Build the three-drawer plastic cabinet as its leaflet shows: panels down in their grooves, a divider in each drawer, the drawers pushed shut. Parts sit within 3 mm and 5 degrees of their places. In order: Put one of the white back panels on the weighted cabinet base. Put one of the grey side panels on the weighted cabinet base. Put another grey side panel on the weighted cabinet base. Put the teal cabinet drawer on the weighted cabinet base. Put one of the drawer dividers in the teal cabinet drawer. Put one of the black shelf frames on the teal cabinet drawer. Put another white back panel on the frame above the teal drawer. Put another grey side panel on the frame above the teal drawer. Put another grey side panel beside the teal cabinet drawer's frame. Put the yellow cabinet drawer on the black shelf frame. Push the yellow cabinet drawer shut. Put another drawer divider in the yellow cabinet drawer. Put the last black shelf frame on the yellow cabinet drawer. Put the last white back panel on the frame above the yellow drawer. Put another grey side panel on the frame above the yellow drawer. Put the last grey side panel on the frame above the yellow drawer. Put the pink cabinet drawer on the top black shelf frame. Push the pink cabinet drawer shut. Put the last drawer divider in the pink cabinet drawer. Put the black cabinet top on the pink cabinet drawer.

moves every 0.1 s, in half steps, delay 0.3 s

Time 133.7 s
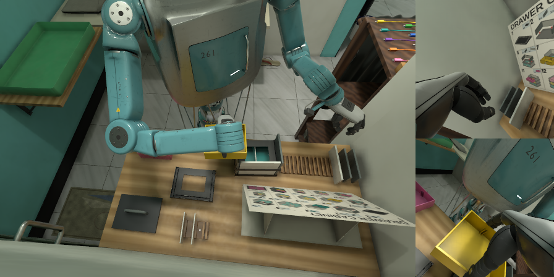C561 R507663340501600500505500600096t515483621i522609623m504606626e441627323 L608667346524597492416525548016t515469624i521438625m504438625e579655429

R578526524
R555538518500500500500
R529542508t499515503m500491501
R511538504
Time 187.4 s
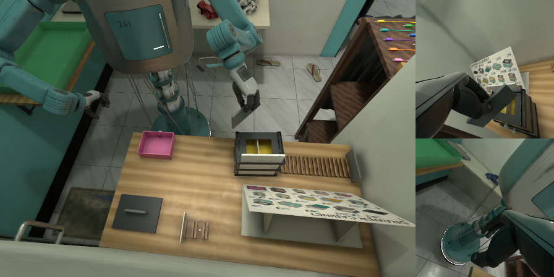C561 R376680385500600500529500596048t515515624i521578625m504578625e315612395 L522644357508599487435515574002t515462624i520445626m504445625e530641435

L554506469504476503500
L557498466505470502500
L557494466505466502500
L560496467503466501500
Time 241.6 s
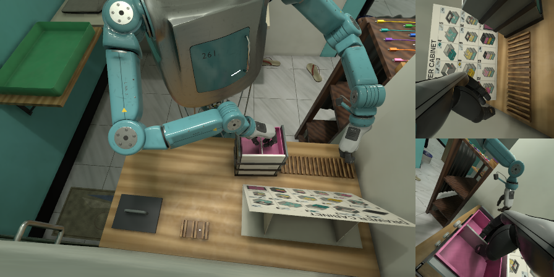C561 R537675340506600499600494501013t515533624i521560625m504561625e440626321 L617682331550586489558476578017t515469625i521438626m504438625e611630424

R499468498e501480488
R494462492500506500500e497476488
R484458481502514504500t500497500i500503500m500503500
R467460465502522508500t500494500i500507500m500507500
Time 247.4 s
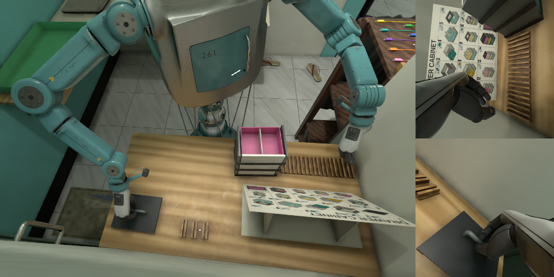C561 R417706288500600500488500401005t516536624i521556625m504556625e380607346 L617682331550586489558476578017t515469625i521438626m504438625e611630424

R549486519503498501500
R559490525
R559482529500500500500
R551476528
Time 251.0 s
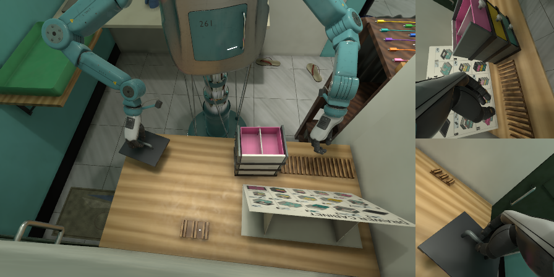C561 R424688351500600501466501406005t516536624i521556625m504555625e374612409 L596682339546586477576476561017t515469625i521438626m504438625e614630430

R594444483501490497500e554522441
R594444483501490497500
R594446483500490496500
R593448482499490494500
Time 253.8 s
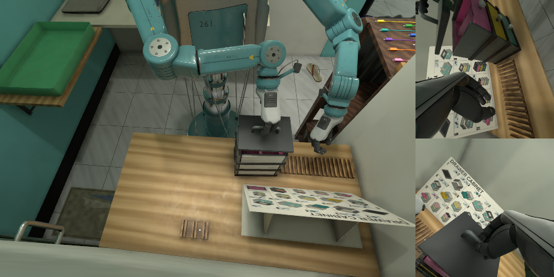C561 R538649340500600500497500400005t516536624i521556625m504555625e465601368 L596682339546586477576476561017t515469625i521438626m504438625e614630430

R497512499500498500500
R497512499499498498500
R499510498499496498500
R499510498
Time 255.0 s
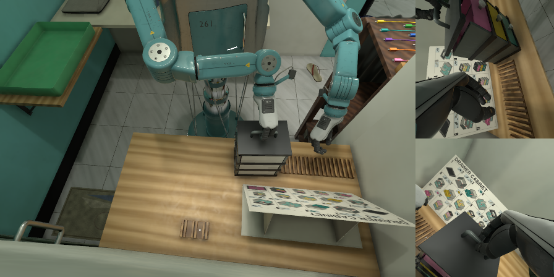C561 R537656339501600499501499400005t516536624i521556625m504555625e463604368 L596682339546586477576476561017t515469625i521438626m504438625e614630430

R500506500
R500506500
R500506500
R501506502
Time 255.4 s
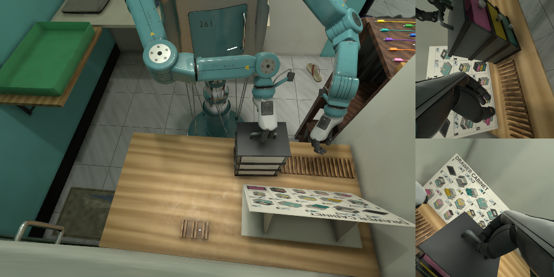C561 R537658339501600499501499400005t516536624i521556625m504555625e463606368 L596682339546586477576476561017t515469625i521438626m504438625e614630430

R501506502
R500506500
R500504500
R500502500
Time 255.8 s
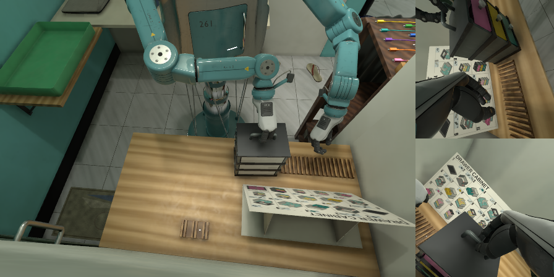C561 R537659339501600499502499400005t516536624i521556625m504555625e463606368 L596682339546586477576476561017t515469625i521438626m504438625e614630430

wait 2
R500502500t500506499i499496499m501497499
Rt500501500i500499500m500499500
Rt500499500i500501500m500501500
Rt500499500i500502500m499502500
Rt500498500i500503500m500503500
Rt500498500i500503500m500503500
Rt500494500i500507500m500508500
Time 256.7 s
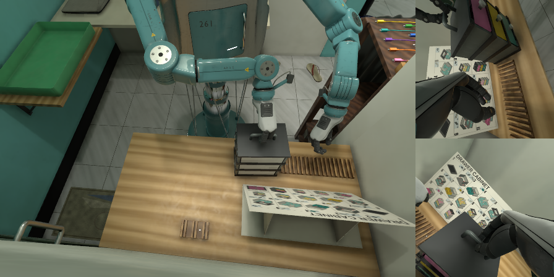C561 R537660339501600499501499400007t516534625i521557626m504556625e463607369 L596682339546586477576476561017t515469625i521438626m504438625e614630430

Rt500496500
Rm500505500
hold
hold
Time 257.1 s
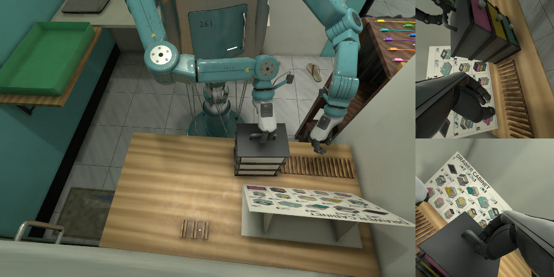C561 R537660339501600499501499400014t516531625i521560625m504560625e463607369 L596682339546586477576476561017t515469625i521438626m504438625e614630430

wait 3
R500488500
R500478500
R500470500e495476494
R499466503t500498500i500502500m501502500e497476493
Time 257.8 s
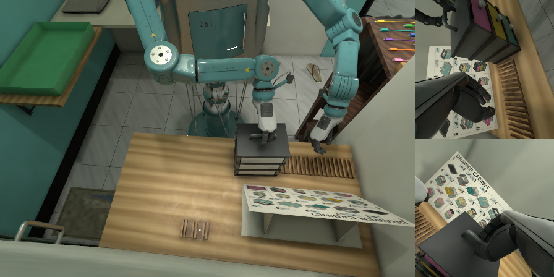C561 R537660339501600499501499400021t516529625i521565625m504565625e463607369 L596682339546586477576476561017t515469625i521438626m504438625e614630430

R498462510t500492500i500507500m501507500
R496462520t500487500i500512500m500513500
R492472535t500483500i500516500m500516500
R488484553501500502500t500487500i500513500m500513500
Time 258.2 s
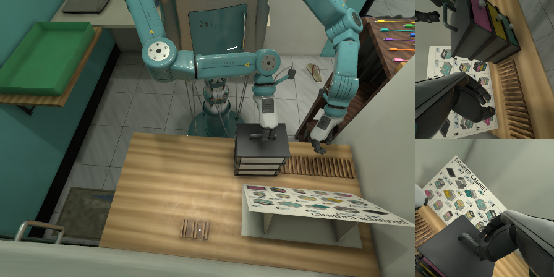C561 R537654339501600499501499400022t516529625i521565625m504565625e463603368 L596682339546586477576476561017t515469625i521438626m504438625e614630430

R480484569502502504500e494486496
R476478578e497466493
R472472571500500500500e490454489
R473470560501498497500e489448490
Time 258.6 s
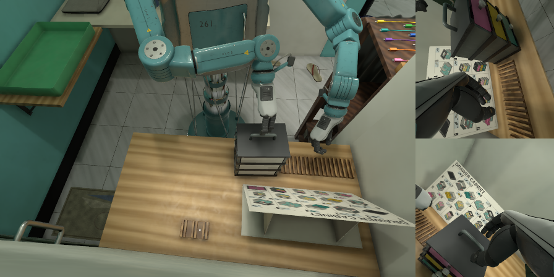C561 R535648347501600499502499400053t515513625i521581626m504581625e461602367 L596682339546586477576476561017t515469625i521438626m504438625e614630430

R479472544e492448493
R487480528e501454497
R494490514501500502500e504466500
R498496505e505476502
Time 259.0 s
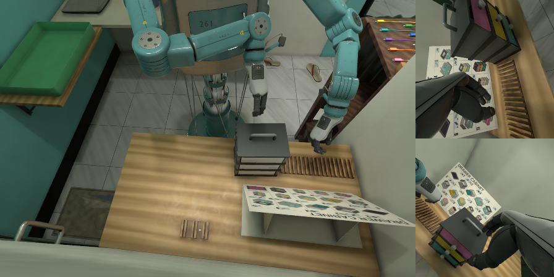C561 R530643361501600499502499400059t515510625i521584626m504584625e459593365 L596682339546586477576476561017t515469625i521438626m504438625e614630430

hold
hold
hold
hold
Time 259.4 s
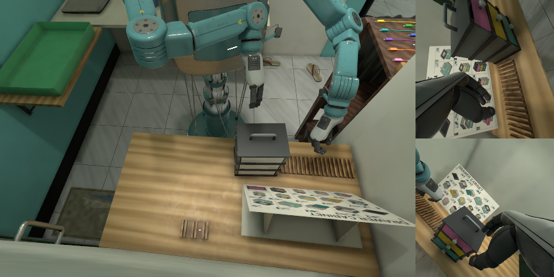C561 R528640365501600499502499400059t515510625i521584626m504584625e460586365 L596682339546586477576476561017t515469625i521438626m504438625e614630430

hold
hold
hold
hold
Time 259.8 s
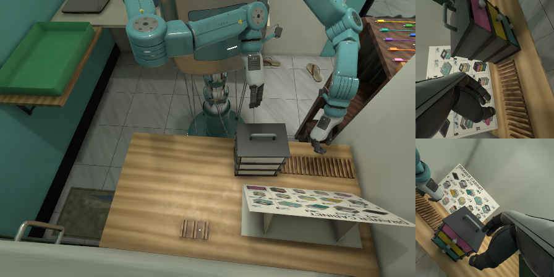C561 R528640365501600499502499400059t515510625i521584626m504584625e460585365 L596682339546586477576476561017t515469625i521438626m504438625e614630430

hold
hold
hold
hold
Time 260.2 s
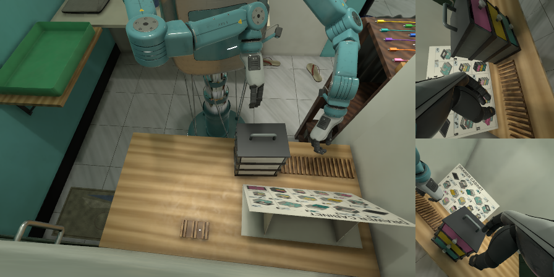C561 R528640365501600499502499400059t515510625i521584626m504584625e460585365 L596682339546586477576476561017t515469625i521438626m504438625e614630430

done
